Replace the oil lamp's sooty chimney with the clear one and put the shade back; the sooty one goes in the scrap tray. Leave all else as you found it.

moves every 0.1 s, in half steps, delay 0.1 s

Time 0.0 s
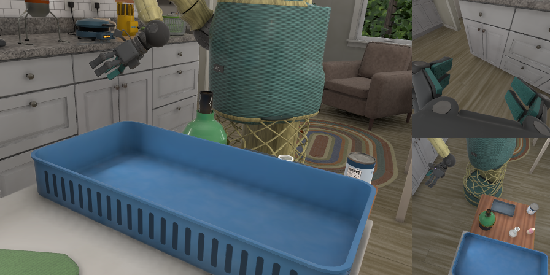C519 R415555556419558489507528596112e422434635

hold
B500500505
B500500517
B500500534
R502500496 B500500549
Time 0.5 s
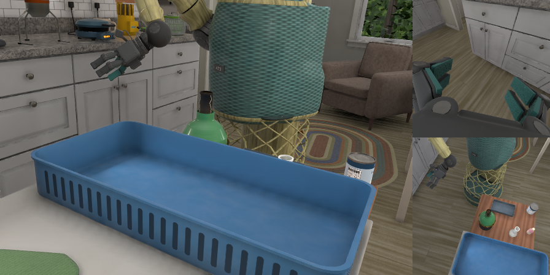C519 R417555552420558486503528596112e422434633

B500500560
R502500498 B500500566
R502500498 B500500568
B500500566
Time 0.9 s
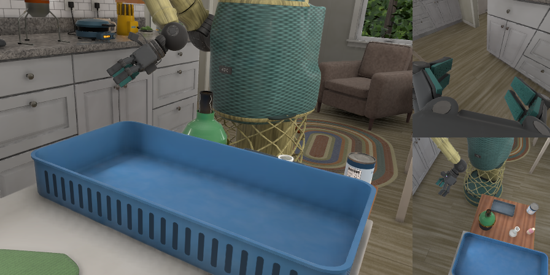C519 R435555527423558472486528595112e425434610

B500500559
B500500548
R498498502 B500500533
B500500515
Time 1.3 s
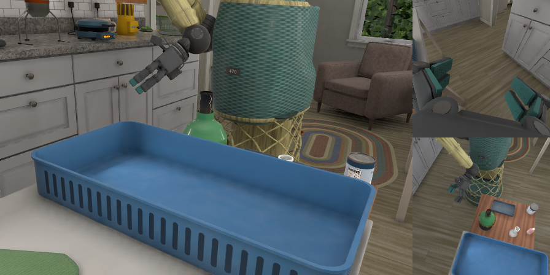C519 R455555509429558460471528592112e432434587

R496500504
hold
hold
hold
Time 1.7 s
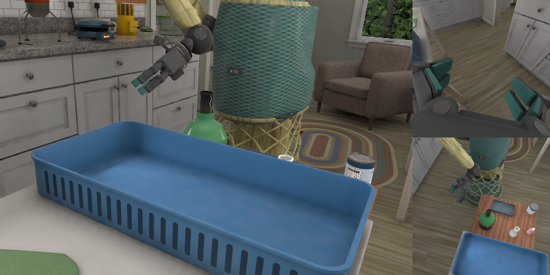C519 R456555508430558459470528591112e433434584

R508492496
R516482490
R535470477
R549462469502498500497e532486491
R545468473506486502500e516488502
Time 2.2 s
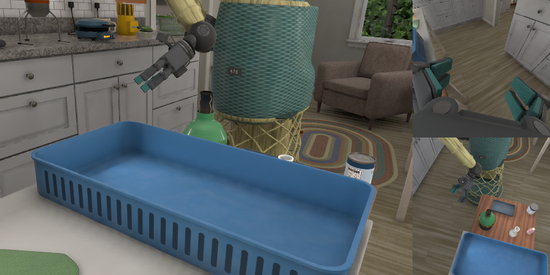C519 R459551506430558459470528591112e436432584

R528478481508472502495e494490520
R522482485510464502500e483490530
R526482483510462502496e481490532
R530482481510462502500e481492532
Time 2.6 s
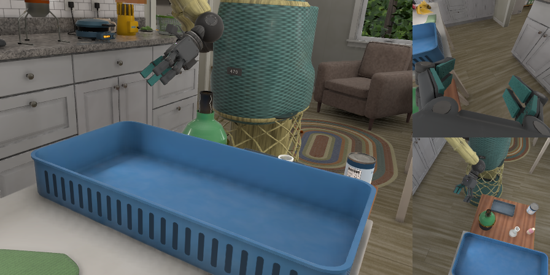C519 R467546501436559451454522586106e437429586

R530478481510462502497e481494532
R533476479512462502500e483494530
R537474477512462502497e485494526
R541472475510464502500e487494524
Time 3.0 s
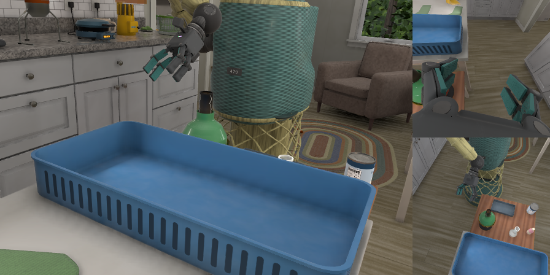C519 R474541496451563440432515572099e434428593

R541470473510464502497e489496522
R541472473510464502500e490498520
R541474473512464502496e490500516
R539478475512464502500e488502512
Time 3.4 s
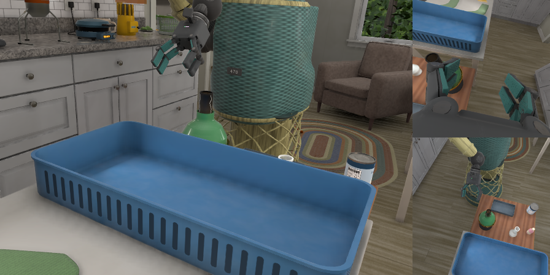C519 R482535490466567434415508552092e432426597

R537480477510462502497e486504510
R533484479510462502500e484506508
R531486479512464502497e482508506
R527490479512464502500
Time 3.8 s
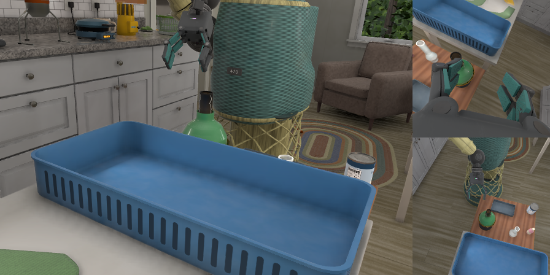C519 R490531485483572433404503527085e430427599

R527492479510464502500
R537492471508470500500
R545498461506478500500e509516460
R545518451e521518442
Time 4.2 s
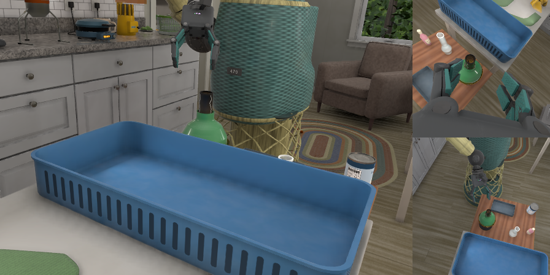C519 R496529480498577437400500503082e428429597

R533536451e527520439
R521538464500500500500
R508526480
R502512492
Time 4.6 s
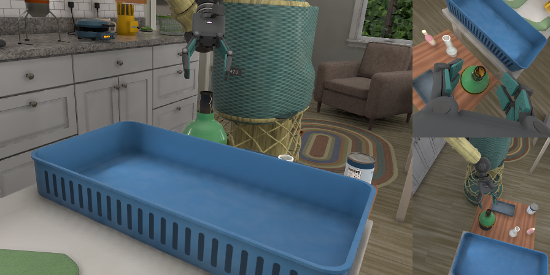C519 R503535470501579438400500498082e433433586

hold
hold
R502500502
hold
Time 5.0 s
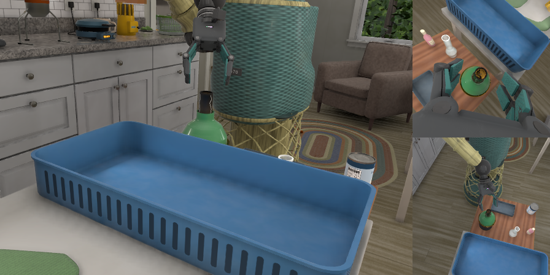C519 R504536469501578438400500498082e434434584

R500508496
R500518492
R500536484
R499552478500500500482e501528464
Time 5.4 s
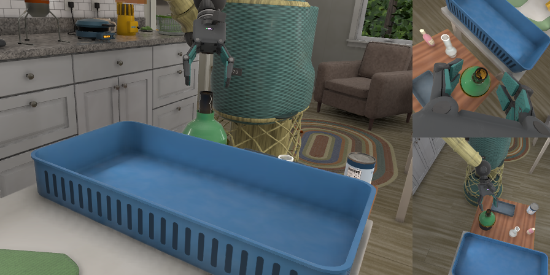C519 R504538468501578438400500498082e434434583

R499560474e499536458
R501556474500500500476e503534458
R502540482
R500524490
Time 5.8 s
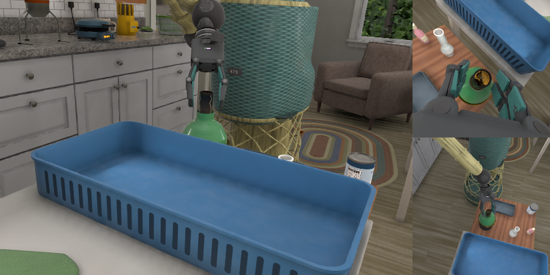C519 R503550463501579438400500498058e435441574

R500512496
hold
hold
R502498500500500500477
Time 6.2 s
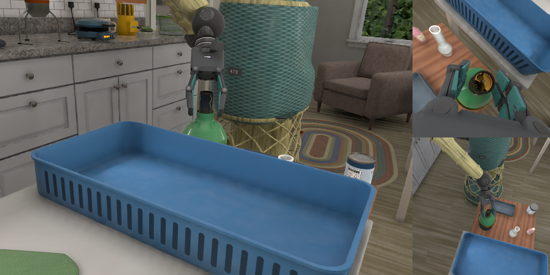C519 R503554461501578438400500498058e435443572

hold
hold
hold
hold
hold
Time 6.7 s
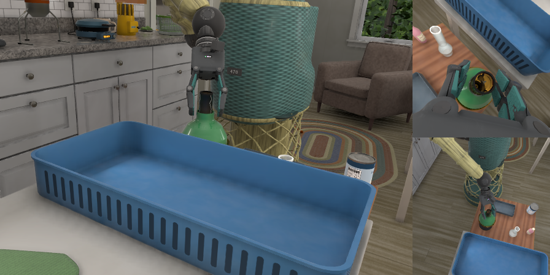C519 R504553461501578438400500498050e435443571

hold
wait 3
R500488500
R500474500
R500452502e497480522
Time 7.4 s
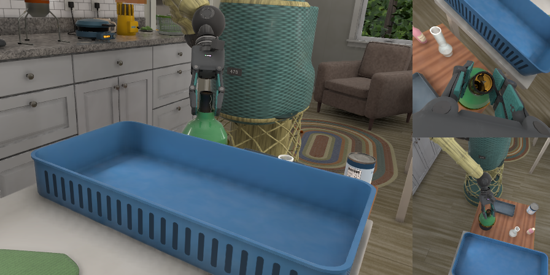C519 R504552461501578438400500498043e435442572

R500438502e495476530
R500428500500498500500e497474534
R502422500e497474534
R504410500e495474536
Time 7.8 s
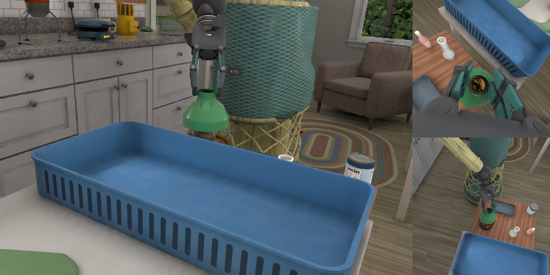C519 R504538461502578438400500497043e435437578

R510400498e499474534
R528400495e509478522
R550410491500498500500
R576446486500490500500
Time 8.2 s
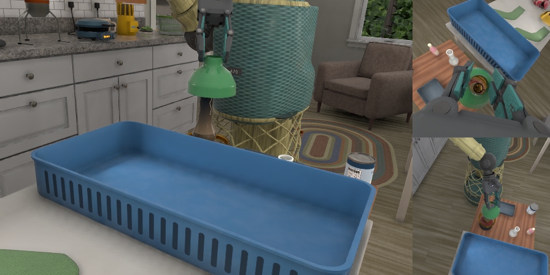C519 R508518461502579438400500497043e435432584

R594488482500484500500e543502459
R600528480498484500500e549512445
R600548482498484500500e553518441
R594558484500486500500e555520441
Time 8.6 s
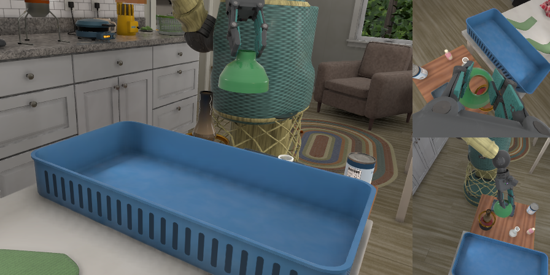C519 R527517456508579439401500487043e445431577

R592564484500488498500e559522439
R592566484500488498500e561524441
R590564486498488500500e563526443
R590568486498488500500e561532443
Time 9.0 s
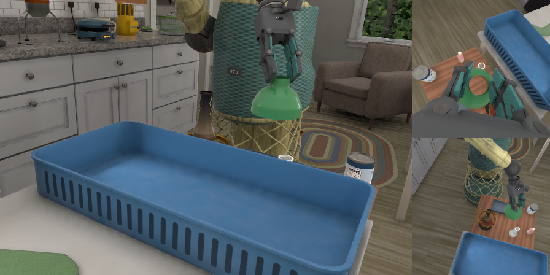C519 R545529453513579440402500479043e457436564

R586570486500486498500
R584574486500484498500
R578576486498484500500e553546447
R572584490500488500500
